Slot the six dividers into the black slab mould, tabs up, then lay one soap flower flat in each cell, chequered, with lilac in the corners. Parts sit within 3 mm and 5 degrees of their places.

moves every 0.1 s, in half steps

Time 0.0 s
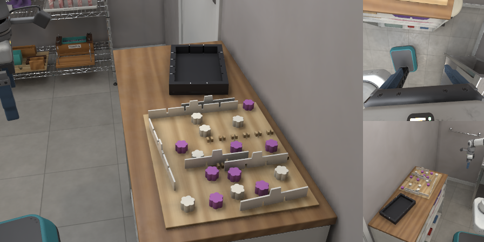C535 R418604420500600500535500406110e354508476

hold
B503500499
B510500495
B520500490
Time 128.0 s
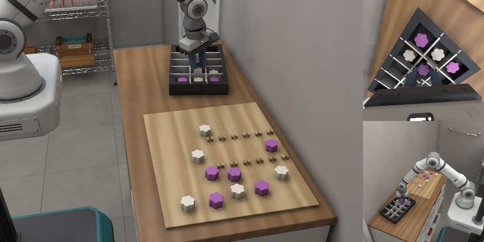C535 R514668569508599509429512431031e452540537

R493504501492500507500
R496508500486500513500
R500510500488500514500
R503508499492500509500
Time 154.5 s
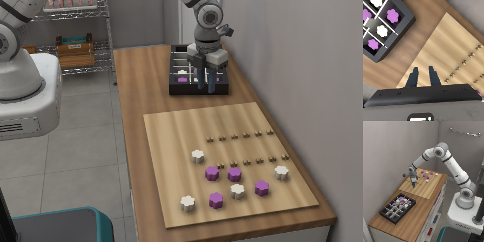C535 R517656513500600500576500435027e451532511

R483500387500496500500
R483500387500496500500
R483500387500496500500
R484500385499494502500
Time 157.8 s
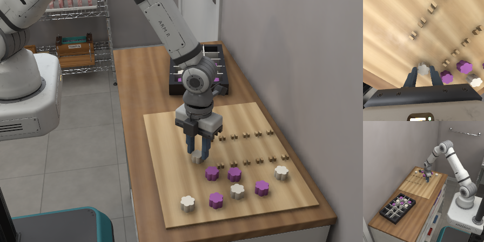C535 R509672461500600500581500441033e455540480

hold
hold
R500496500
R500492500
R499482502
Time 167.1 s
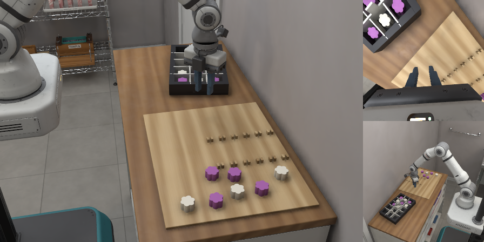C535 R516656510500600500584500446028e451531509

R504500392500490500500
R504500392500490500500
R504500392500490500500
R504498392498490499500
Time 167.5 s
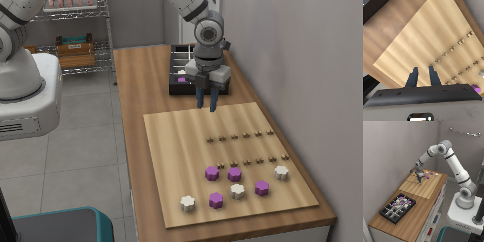C535 R516656488500600501588500453028e451531498

R504500392498490499500
R502500391499490502500
R504500392499490502500
R504504392498490499500
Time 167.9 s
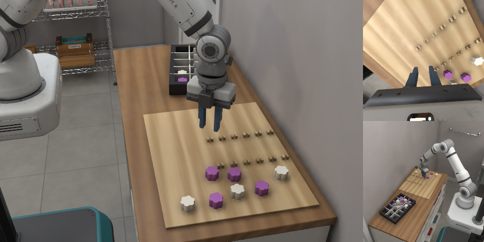C535 R517656465499600500591501460028e451534486

R503508394498490499500
R502512402500492500500
R502520419
R502524444498498499500
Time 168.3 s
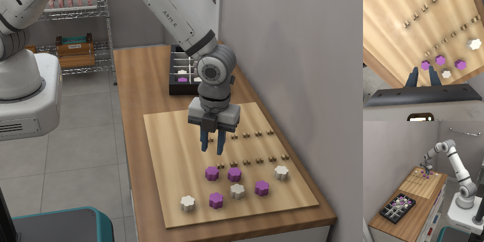C535 R517660447499600501593501464028e453539475

R502520471498498499500
R500512491
hold
hold
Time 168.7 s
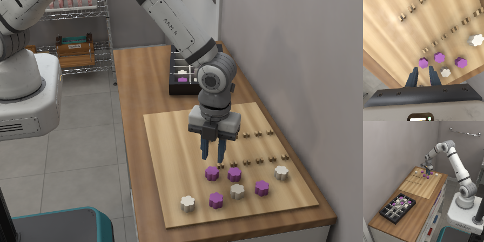C535 R517662444500600500593500464028e454541473

hold
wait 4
R500504500500500500518
R500512500
R500526500
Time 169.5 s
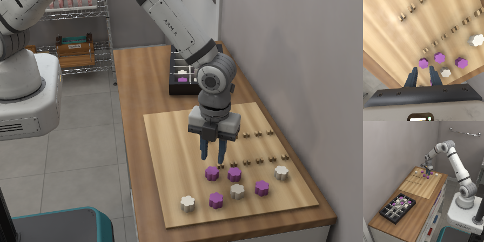C535 R517663444500600500593500464035e454542473

R500536500
R499538502
R500532500
R500522500
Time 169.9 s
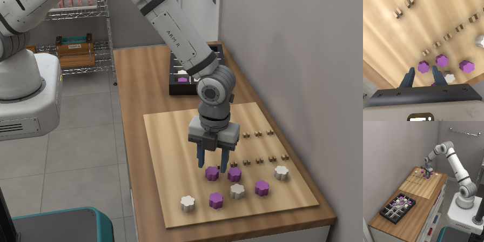C535 R517670444500600500593500465046e457546472

R500514500
hold
hold
hold
R500500500500500500481
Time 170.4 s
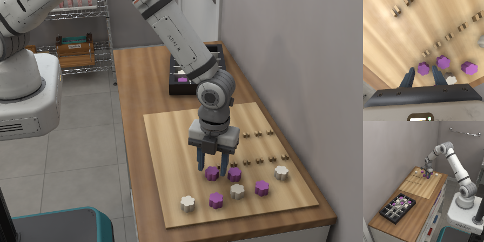C535 R517672444500600500593500464046e458547471

hold
hold
hold
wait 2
R500496500
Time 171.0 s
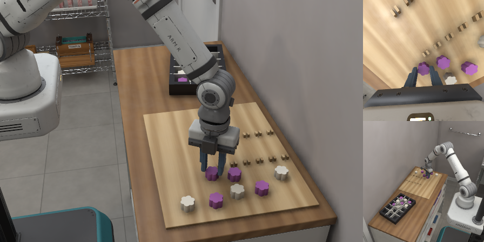C535 R517672445500600500593500464031e458547471

R500492500
R500482500
R498466499500502500500
R497444510
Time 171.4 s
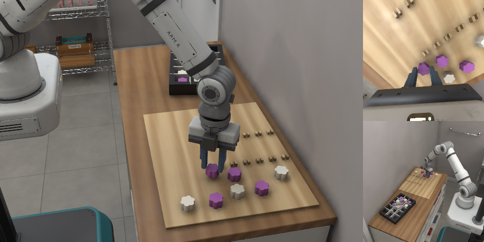C535 R517669444500600500593500464031e456545472

R496424528502504501500
R493424553502508501500
R489446581502510501500
R485472600502510504500
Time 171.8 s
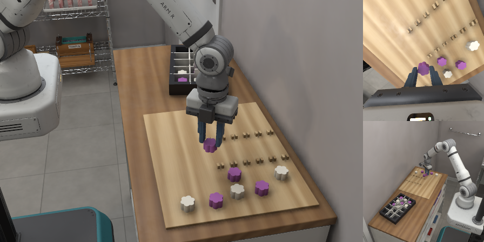C535 R516655455500600501591501460031e450535479

R485488608502510504500
R486496609502510504500
R485500611503510502500
R484500610503508502500
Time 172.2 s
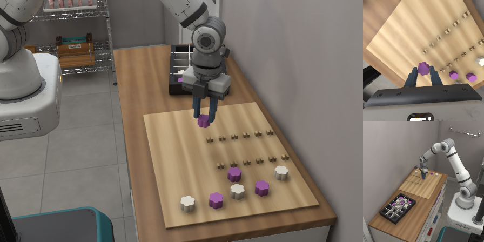C535 R513653477497600502588503453031e449530491

R484500610503510502500
R486500609503510502500
R485500611502510504500
R484500610501510503500
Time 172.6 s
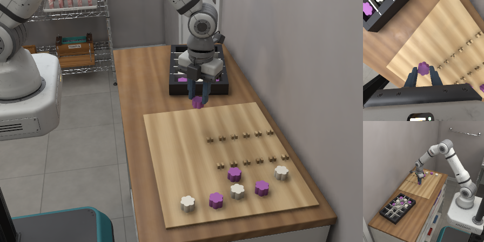C535 R510653500496600504585505447031e447528502

R484498610501510503500
R484498610503510502500
R486500609503510502500
R486500609503510502500
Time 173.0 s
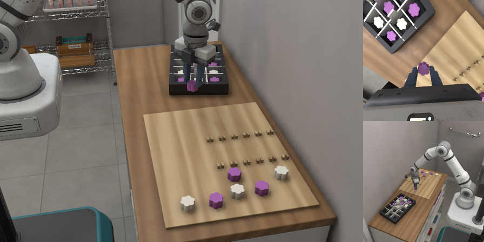C535 R507653523495600505580507441031e446527513

R485500611502510504500
R484500610502510504500
R485500608502508504500
R485500608503508502500
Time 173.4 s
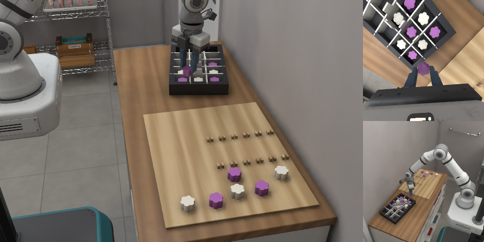C535 R504653546493600506576509436031e445529524

R485500611502510501500
R485500611501510503500
R484502610502510504500
R485508600503508502500
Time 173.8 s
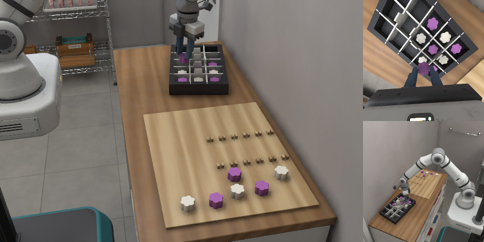C535 R502654566492599507572511431031e445532535

R488514585502506501500
R492516562
R496514535
R498510512
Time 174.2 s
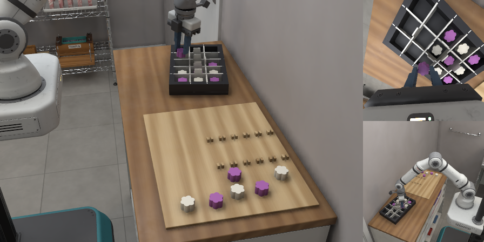C535 R500657583491599508569512429031e445536542

hold
hold
hold
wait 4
R498512499
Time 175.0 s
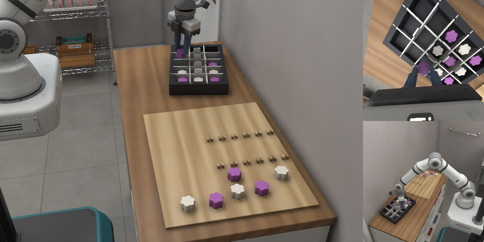C535 R500657583491599508569512429031e445536543

R499526497
R499538497
R501540498
R500534500
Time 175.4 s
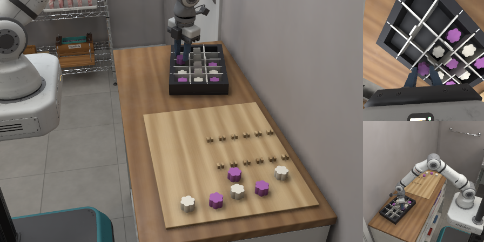C535 R499664583491599508569512429031e448540544

R500526500
R503514495
R508504491
R507504492493502492500
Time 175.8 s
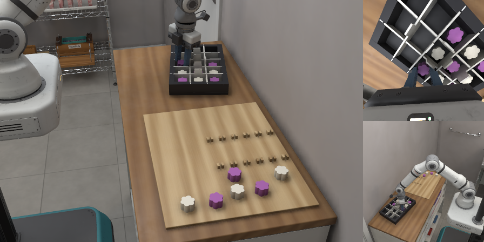C535 R500668582491599509569512429031e450542544

R504508498486502485500
R500510500485500487500
R497508501492500493500
R497504501
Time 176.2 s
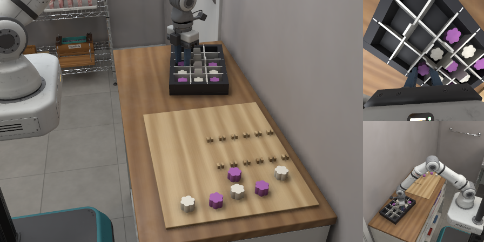C535 R500669582499600500569501428031e448542547

hold
R499500502
hold
hold
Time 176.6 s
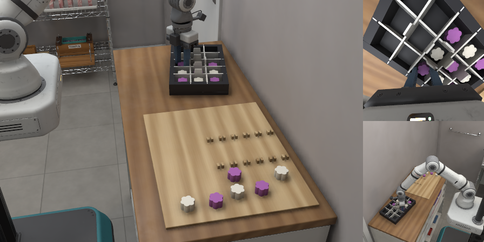C535 R500670582500600500569501428031e448542548

hold
R500500500498500499510
R500500500498500499503
R500498500
hold
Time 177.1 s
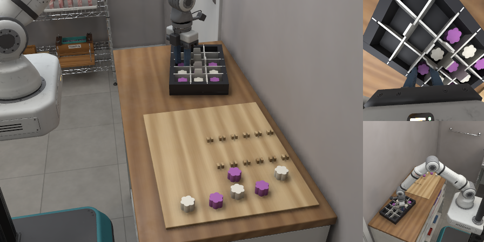C535 R500670582500600500569500428033e448542548

hold
R498496499
hold
hold
R498496499500498500494
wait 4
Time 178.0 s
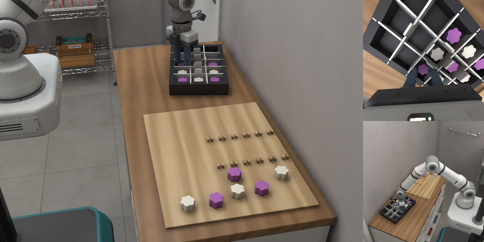C535 R500670582500600500569499428033e448542548

hold
hold
hold
R502498501
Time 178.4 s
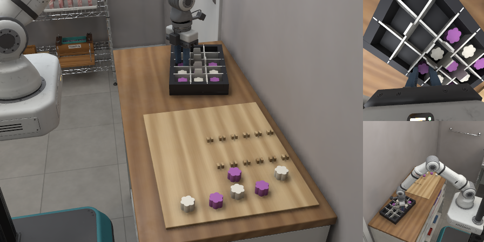C535 R500669582500600500570500428028e448542548

R500492500
R500480500
R498462499
R505448487
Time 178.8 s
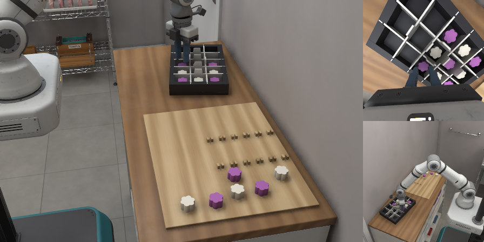C535 R500665582500600500570500428028e446539547

R515446465500498500500
R528458438500496500500
R538476416500494500500
R542490402499492502500
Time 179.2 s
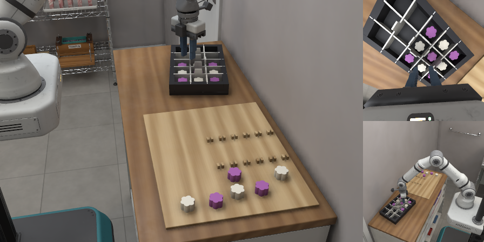C535 R506656568500600500572500431028e445534539

R544496398499492502500
R544500398500492500500
R544500401500492500500
R543500400500492500500
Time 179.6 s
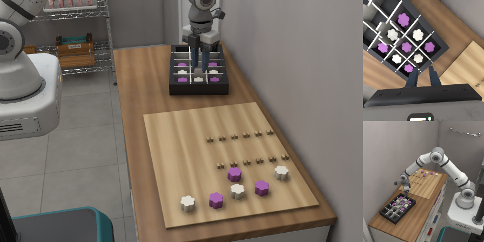C535 R515656547499600500576501435028e450534528

R544500401498494499500
R545500399498494499500
R545500399500492500500
R543500400500492500500
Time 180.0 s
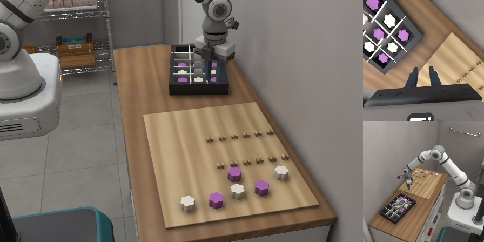C535 R524656526499600500579501439028e455536517

R543500400498492499500
R544498401498492499500
R544500401500494500500
R545500399500494500500
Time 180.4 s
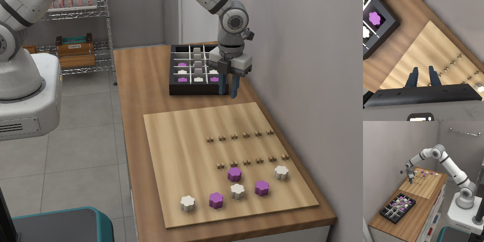C535 R533656505499600500582501443028e459540507

R543500400498492499500
R543500400498492499500
R543500400500492500500
R545500399500492500500
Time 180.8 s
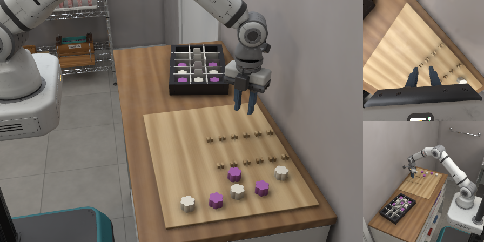C535 R542656484499600500586501448028e464546496

R545500399498492499500
R544500401498494499500
R543500400500494500500
R543504400500492500500
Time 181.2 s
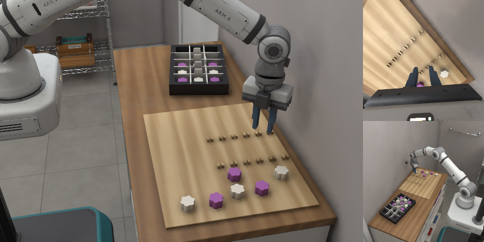C535 R551656463499600500588501453028e469557485

R544508401499492497500
R540514410499494497500
R533520425
R522524448500498500500
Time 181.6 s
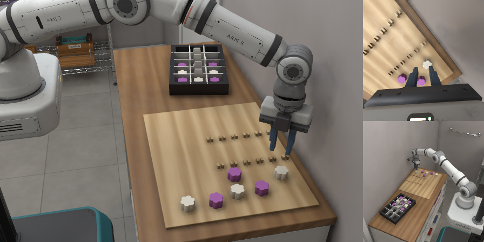C535 R559660446500600500590500456028e474573475

R513520473
R505512491
hold
hold
hold
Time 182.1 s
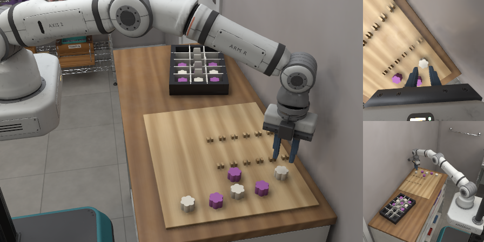C535 R560662444500600500590500457028e475579473

hold
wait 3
R500506500500500500519
R500512500
R500526500
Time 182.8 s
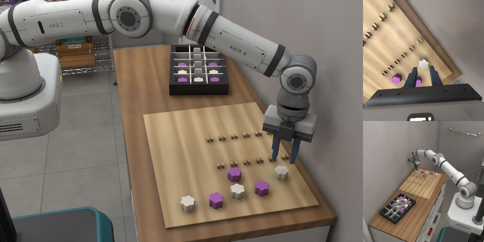C535 R560663444500600500590500457032e475580473

R500534500
R500538500
R500532500
R500522500
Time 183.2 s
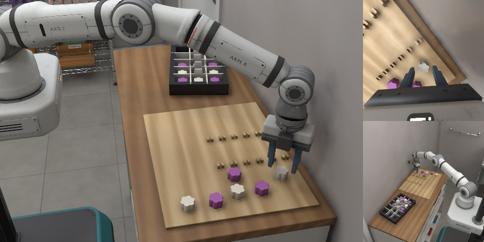C535 R560671444500600500590500457047e476584473

R500512500
hold
hold
R497500501
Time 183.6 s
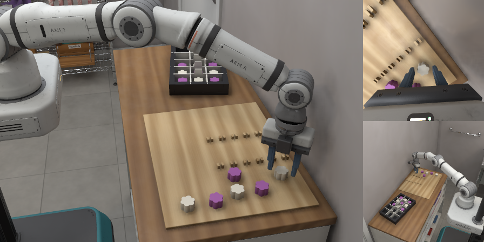C535 R560672444500600500590500457047e476585473

hold
hold
R500500500500498500481
hold
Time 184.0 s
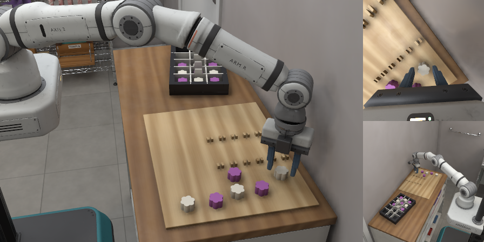C535 R560672444500600500590500457047e476584473

hold
hold
hold
hold
R500498500
